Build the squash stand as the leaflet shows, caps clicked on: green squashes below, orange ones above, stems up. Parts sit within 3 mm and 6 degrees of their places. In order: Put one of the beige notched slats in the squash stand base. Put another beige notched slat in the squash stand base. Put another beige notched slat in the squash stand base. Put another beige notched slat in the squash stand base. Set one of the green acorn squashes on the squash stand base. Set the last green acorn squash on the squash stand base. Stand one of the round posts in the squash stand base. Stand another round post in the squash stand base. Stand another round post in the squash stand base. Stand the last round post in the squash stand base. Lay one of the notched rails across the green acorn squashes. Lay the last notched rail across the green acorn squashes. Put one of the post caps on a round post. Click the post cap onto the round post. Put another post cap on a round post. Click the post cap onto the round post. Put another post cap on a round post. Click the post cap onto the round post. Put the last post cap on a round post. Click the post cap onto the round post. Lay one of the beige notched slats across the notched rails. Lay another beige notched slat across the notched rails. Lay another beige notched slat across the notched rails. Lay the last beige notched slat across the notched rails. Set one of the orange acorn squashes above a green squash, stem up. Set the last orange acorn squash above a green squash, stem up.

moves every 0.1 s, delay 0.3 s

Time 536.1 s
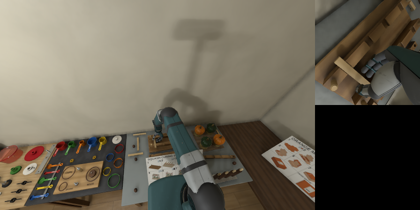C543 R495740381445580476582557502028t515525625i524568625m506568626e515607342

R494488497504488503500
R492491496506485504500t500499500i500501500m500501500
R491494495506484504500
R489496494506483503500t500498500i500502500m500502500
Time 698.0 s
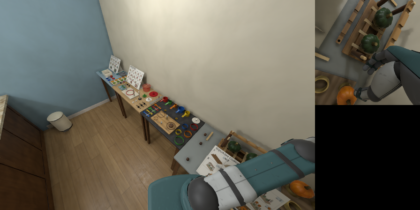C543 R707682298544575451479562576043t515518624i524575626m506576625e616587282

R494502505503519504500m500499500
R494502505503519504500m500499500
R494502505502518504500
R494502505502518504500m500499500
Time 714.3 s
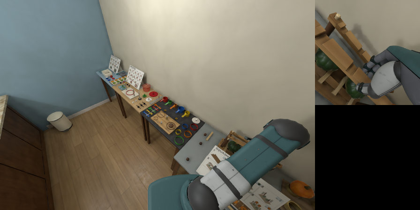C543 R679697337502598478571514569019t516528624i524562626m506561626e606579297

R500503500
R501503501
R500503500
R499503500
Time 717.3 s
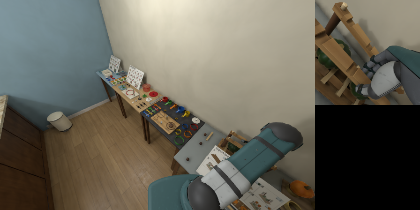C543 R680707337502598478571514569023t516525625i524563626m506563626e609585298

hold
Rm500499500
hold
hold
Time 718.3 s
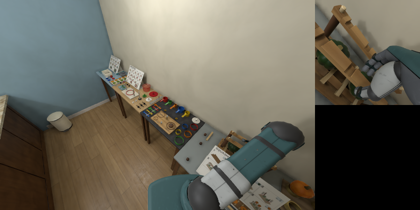C543 R680704337502598478571514569038t516520624i524573625m506573626e608584298

R471494505502499499500
R459500509503499499500t499499500i500501500
R451501513504499499500m500501500
R447500517505498500500t500498500i500502500m500501500
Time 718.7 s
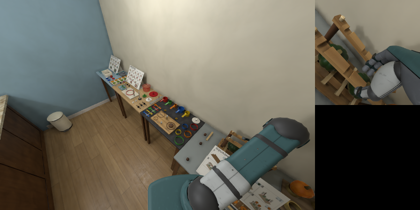C543 R675697338503598480571512569038t516520624i524573625m506573625e604577297

R446502519505498501500t500499500
R447506521505497501500t500499500m500502500
R450514524505496501500t500499500
R454521527504496502500i500501500
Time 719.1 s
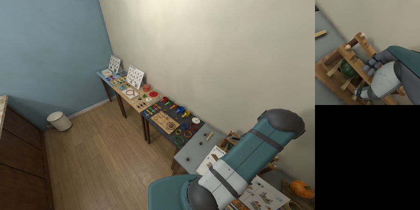C543 R655698344505599486570506572041t515519624i524575625m506574625e597570300

R461530530503496503500t500499500
R467535532503496503500
R470538532502495502500
R471539532502495502500
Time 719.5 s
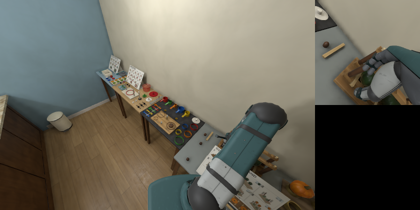C543 R635704354504600493565503576043t515518624i524576625m506576625e591569308

R472541531502495502500
R472543528503495501500
R473545524503496501500
R476545520503496501500
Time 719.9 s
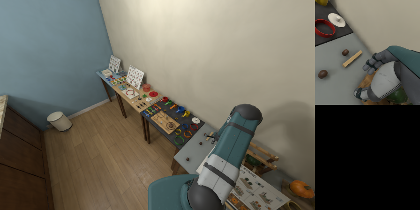C543 R623721367501600496560503580044t515518624i524576625m506576625e589582320

R482538514502497500500
R488528508502498500500
R494515504
R498505501
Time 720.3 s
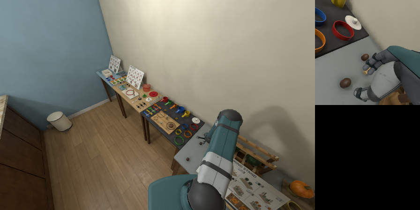C543 R613740376500600498555501584044t515518624i524576625m506576625e587600330

hold
hold
R501508501
R501517501
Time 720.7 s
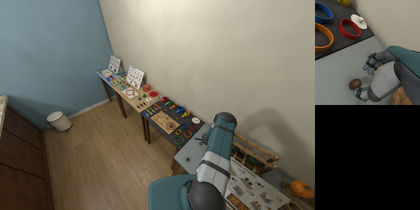C543 R610745378500600500554500584044t515518624i524576625m506576625e585608332

R500521500
R500519500
R500512499
hold
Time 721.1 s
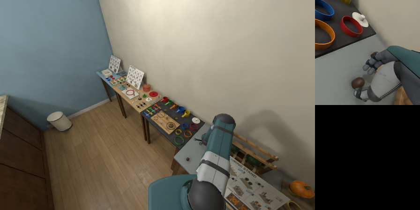C543 R611750378500600500554500584044t515518624i524576625m506576625e586611333

hold
Rt500505500i500496500m500496500
hold
Rt500505500i500496500m500496500
Rt500504500i500496500m500496500
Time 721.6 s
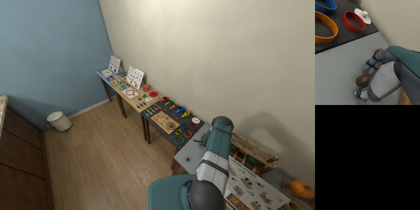C543 R611754378500600500554500584044t515518624i524576625m506576625e586616333

Rt500504500i500496500m500496500
Rt500504500i500496500m500496500
Rt500504500i500496500m500496500
Rt500504500i500496500m500496500
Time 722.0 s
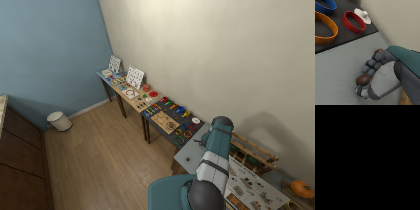C543 R611754378500600500554500584034t515523624i524571625m506571625e586616333

Rt500504500i500496500m500496500
Rt500504500i500496500m500496500
Rt500499500i500496500m500501500
Rt500499500i500496500
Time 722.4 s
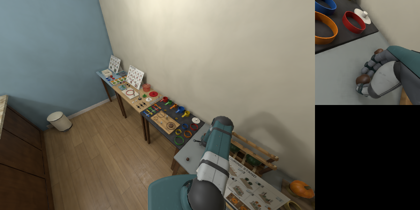C543 R611754378500600500554500584024t515528624i524566625m506566625e586616333

Rt500504499i500499500m500498500
Rt501512497i500498499m500495499
hold
Rt500509498
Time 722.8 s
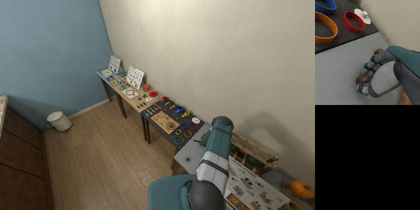C543 R611754378500600500554500584022t515528625i524562625m506566625e586616333

Rt500509498i499496499m500495498
Rt500510497m500494498
Rt501511497i499495499
R500499500t501512497
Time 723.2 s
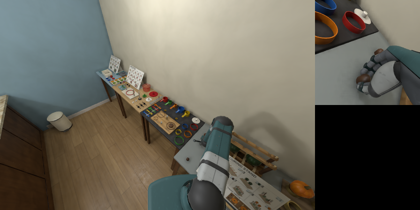C543 R611754378500600500554500584018t516531624i524563625m506565625e586616333

R500494500m499493498
R500487500i499495498
R502476500i499494498
R506466500500501500500t501513496m500493497
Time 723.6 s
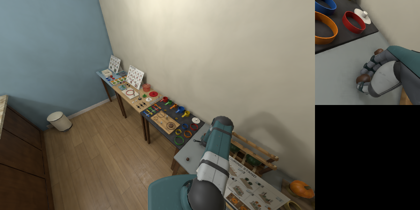C543 R611754378500600500554500584018t516531624i524563625m507565625e586616333

R515457500500503500500t501514496
R523453501500504500500i499494498m500492497
R531454501500505500500t501515495
R535457501499506500500
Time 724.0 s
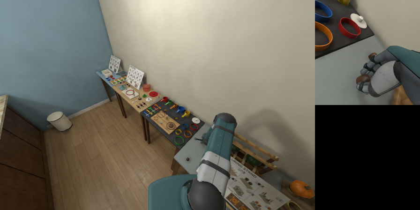C543 R612744378500600500555500584017t516531624i524562625m506564625e586607332

R539460501499506500500
R542462501500506500500
R543464500500506500500
R545465500500506500500
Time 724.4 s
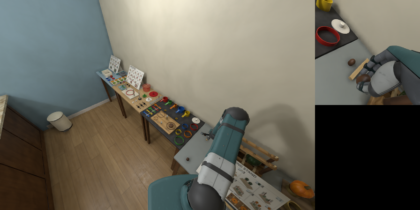C543 R624725379500600500560500580017t516531624i524562625m506564625e588592326

R546467500500506500500
R548468501500506500500
R548471501500506500500
R547474500500505500500
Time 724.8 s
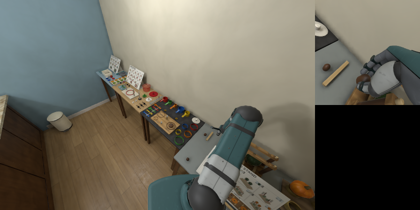C543 R641710379500600500567500574017t516531624i524562625m506564625e592584319

R539482500500504500500
R529490500500503500500
R516497499
hold
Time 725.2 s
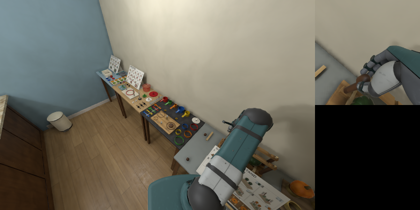C543 R659699380500600500573500569017t516531624i524562625m506564625e596583314

R500500499
hold
hold
R500503500500501500500
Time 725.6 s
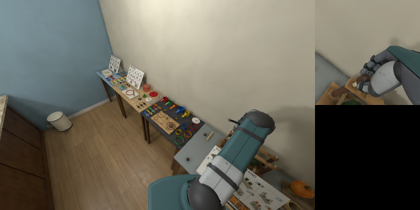C543 R669695379500600500575501566017t516532624i524562625m506564625e599586313

R500505500
R499506500501501501500
R499505500
R500505500
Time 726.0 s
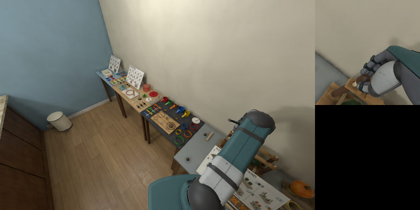C543 R669695379500600500575500566017t516531624i524562625m506564625e599586313

R500505500500500500500
R500505500
R500505500t500514496m500491496
R500505500
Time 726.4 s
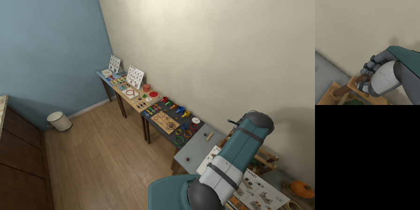C543 R669698379499600501576500565017t516531624i524562625m506564625e599588313

R500505500
R500504500
R500503500
hold
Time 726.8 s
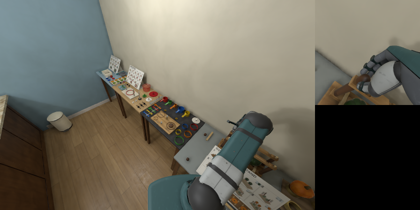C543 R669700379499600500576501565017t516531624i524562625m506564625e600589314

hold
Rt500513496m500492497
Rt500506499i499498500m500497499
Rt500499500i500501500m500501500
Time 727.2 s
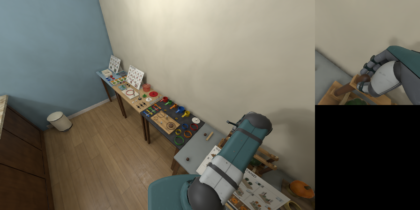C543 R669701379499600501576500565017t516531624i524562625m506564625e600590314

Rt500497500i500503500m500503500
Rt500496500i500505500m500504500
Rt500494500i500507500m500506500
Ri500505500m500503500
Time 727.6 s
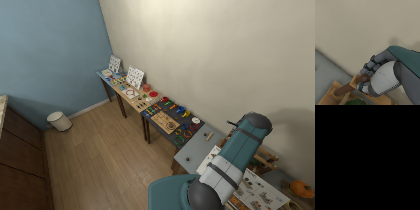C543 R669701379499600501576500565020t515529625i524563625m506565625e600590314

Rt500497500
hold
R500496500
R500490499
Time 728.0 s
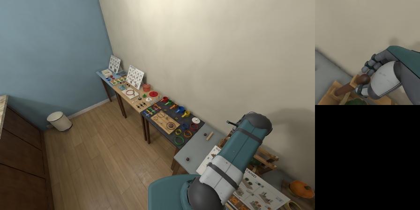C543 R669701379499600500576501565031t515524625i524569625m506570625e600590314

R500486499
R500486499
R500490500
hold
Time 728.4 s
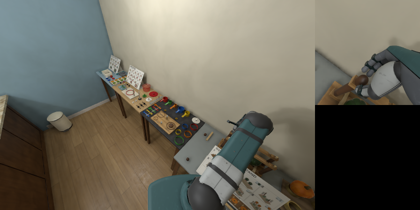C543 R669700379499600500576501565032t515524625i524570625m506570625e599589313

hold
Rt500504500i500499500m500498500
Rt500506500i500496500m500495500
Rt500506500
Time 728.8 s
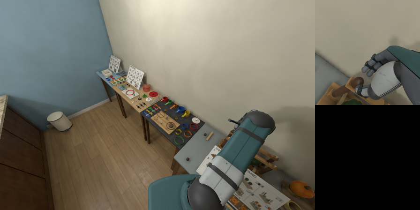C543 R669695379499600501576500565032t515524625i524570625m506570625e599586313

Rt500505500i500496500m500495500
Rt500505500i500496500m500495500
Rt500504500i500496500m500495500
Rt500505500i500496500m500495500
Rt500505500i500496500m500495500
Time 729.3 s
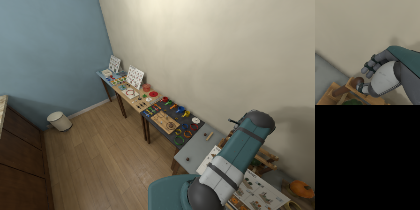C543 R669695379499600500576500565021t515530625i524566625m506565625e599586313

Rt500505500i500496500m500495500
Rt500505500i500496500m500495500
Rt499505500i500496500m500495500
Rt499505500i500496500m500495500
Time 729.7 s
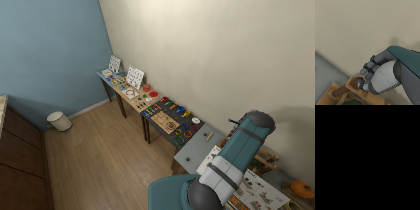C543 R669695379499600500576500565010t516535625i524561625m506559625e599586313

Ri500495500
R500502499i500495500
R500505499t500502499
R500507500t501512495i499496498m499494497
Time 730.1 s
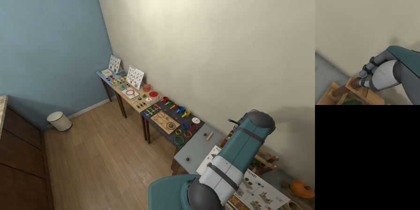C543 R669695379499600500576500565000t515541625i524556625m506553626e599586313

R499509500t502522491i498493496m499490495
R499510500t504530485i497489494m498486492
R499512499t503524489i497492496m499488494
Rt501518493i498494498m498491496
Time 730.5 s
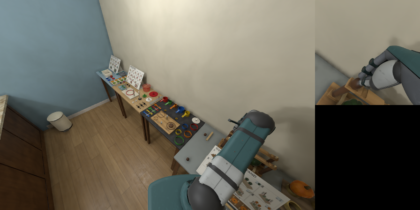C543 R669696379499600501576500565000t515541625i524552625m506551625e599587313

R499511500t500510496i498496498m498494497
Rt499505498i499497499m499497499
Rt500502499i499497499m500497499
Ri499497499
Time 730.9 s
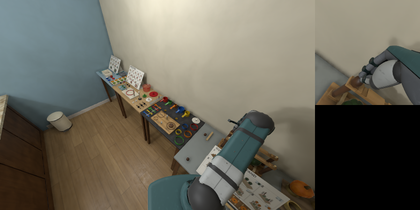C543 R670696380500600501576500565000t517547623i524553625m508549624e600587314

hold
hold
hold
R499512500
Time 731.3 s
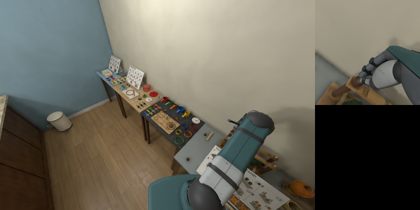C543 R670696380500600501576500565000t516545623i524554625m506549624e600587314

R499513500
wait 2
R500506500m500498500
R499501500t499501499i499499499m500501500
R500500501t499487501i500509501m501512501
Rt499482501i501511501m500517501
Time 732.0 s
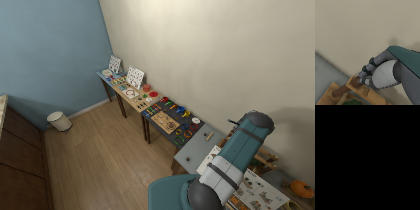C543 R670696380500600501576499565000t516545623i524554625m506549624e600587314

Rt499483501i501512500m500514501
Ri500511500m500514501
Ri499506500m500511501
Ri499502500m500507500
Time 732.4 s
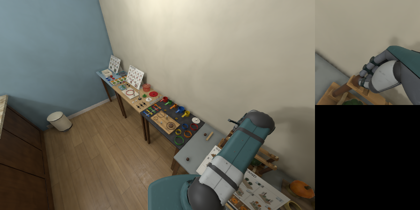C543 R669696379499600501576500565008t515536624i524560626m506557624e599586313

Ri500499500m501500500
R500500499t500496500i500501500m501500500
R500504500i500502500
R500509501m500501500
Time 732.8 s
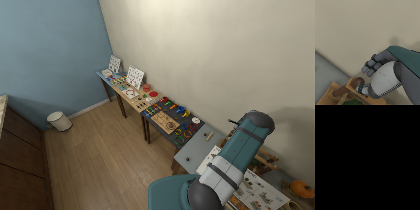C543 R669696379499600500576501565029t515526624i524569625m506571625e599587313

R500513502
R501513501
R500508501
R500502500
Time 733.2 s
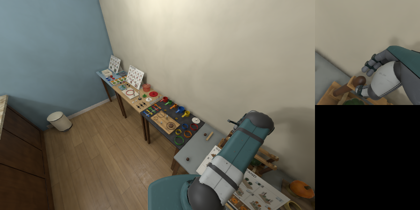C543 R669698379499600500576501565033t515523624i524571625m507571625e599588313

hold
Rt500506500i500495500m499495500
hold
Ri500495500m500495500
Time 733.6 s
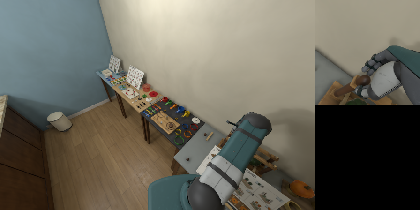C543 R669702380499600500576501565034t515523624i524571625m507571625e600591314

Rt500505500i500495500m500495500
Rt500504500i500495500m500495500
Rt500499500i500495500m500498500
Ri500494500m500500499
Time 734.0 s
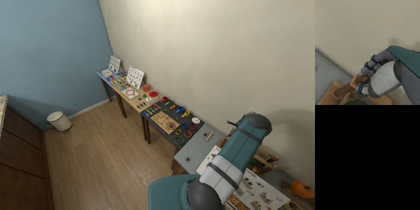C543 R669702379499600501576500565024t515528624i524566625m506567625e600591314

Rt500505499i500499500m500498499
Rt501512498i499498499m500496499
Rt501513497m500495499
Rt501510497i499497498
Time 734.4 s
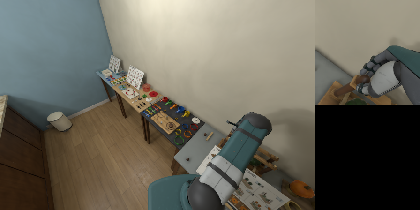C543 R669701379499600501576500565021t515528625i524562626m506564626e600591314

R500499500m500494498
R500498500i499495499
R500496500
R500496500
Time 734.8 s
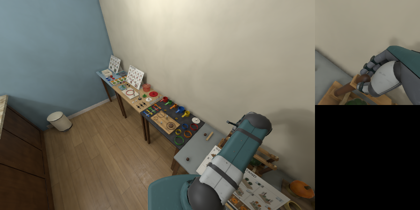C543 R669702379499600500576500565018t515530624i524562626m506564626e600590314

R500497500
Rt501510498
Ri500496498
hold
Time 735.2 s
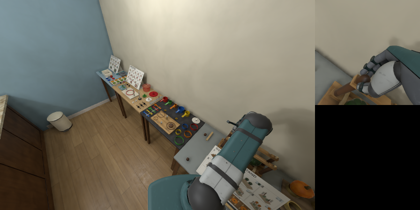C543 R669701379499600500576501565018t515530624i523562626m507564626e600590314

Rt501511497m499494497
R500501500
R500502500m500493497
R500503500i499496499
R500503500t500508498i499497499m500495498
